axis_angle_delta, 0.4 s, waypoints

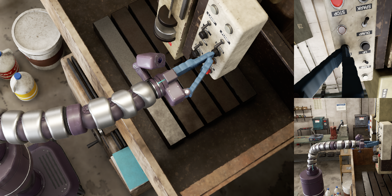R 817 -247 1621, 100 -1 1, 1 100 0, 0. Camera 316 -564 2820, 21 24 -95, 85 -52 5

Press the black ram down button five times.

position: 1.0 0.2 0.0; rotation: -0.16 0.48 0.87 0.4
